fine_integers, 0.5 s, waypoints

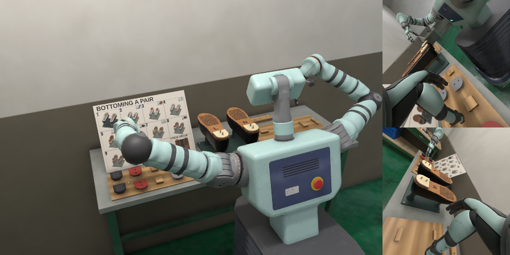R 437 -224 228, 0 0 -100, 57 82 0, 81, tips 12 -10 103, 18 88 104, 3 89 105. L 391 396 103, 1 -1 -100, -7 100 -1, 66, tips 13 0 105, 18 -78 105, 3 -79 105. Base. Camera -710 601 913, 82 -27 -51, -33 -94 -4
43652,-22382,22775,-9348,-29984,22,8060,1226,-1016,10326,1811,8789,10427,301,8905,10533,39058,39615,10330,-1104,31302,-160,6582,1288,12,10451,1816,-7800,10536,311,-7860,10530,0,0,0

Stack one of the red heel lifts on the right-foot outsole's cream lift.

43668,-22345,22771,-9352,-29983,40,8060,1232,-1013,10328,1806,8794,10424,295,8906,10534,38624,47139,5175,-1241,31386,78,6566,1289,38,10450,1811,-7783,10534,314,-7878,10531,-1,11,-1
